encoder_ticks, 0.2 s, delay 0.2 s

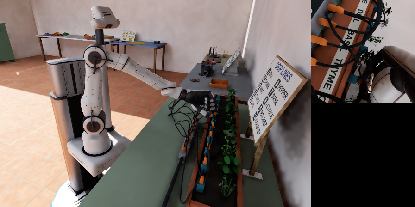R joints -54 1 121 -129 32 48, 555 426 952, 92 -15 -37, 18 98 4, 0, tips 22 55 154, 26 80 157, 9 64 89, -14 61 79, -31 59 72. Torso joints 306. Base. Camera 882 -432 1420, -60 68 -43, 74 67 3
1437,2054,3430,581,2415,2596,0,22,55,154,26,80,157,9,64,89,-14,61,79,-31,59,72,306,0,0,2048

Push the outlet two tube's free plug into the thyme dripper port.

1423,2072,3423,615,2457,2563,0,28,69,147,29,66,148,9,64,88,-15,62,79,-30,59,72,306,0,0,2048
